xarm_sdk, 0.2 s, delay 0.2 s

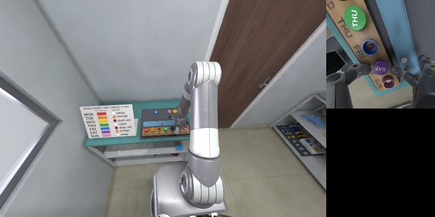R 514 -45 48, 4 -2 -100, 87 -48 5, 45, tips 0 -35 158, 30 105 171, 0 33 160, -30 107 171. Base. Camera 17 149 921, 65 -6 -76, -10 -100 0
arm.set_servo_cartesian([514.1, -44.7, 48.4, 177.1, -0.1, 61.1])
arm.set_gripper_position(250)
arm.move_thumb(0.0, -35.1, 157.7)
arm.move_index(30.3, 105.4, 171.0)
arm.move_middle(0.0, 32.9, 159.7)
arm.move_ring(-30.3, 106.6, 170.5)
base.move(0.0, 0.0, 0.0)

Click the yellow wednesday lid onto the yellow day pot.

arm.set_servo_cartesian([518.4, -44.6, 60.5, 177.2, -0.1, 61.1])
arm.set_gripper_position(256)
arm.move_thumb(0.0, -35.7, 157.5)
arm.move_index(30.3, 124.3, 157.2)
arm.move_middle(0.0, 33.1, 159.8)
arm.move_ring(-30.3, 124.5, 157.0)
base.move(0.2, 0.0, 0.0)
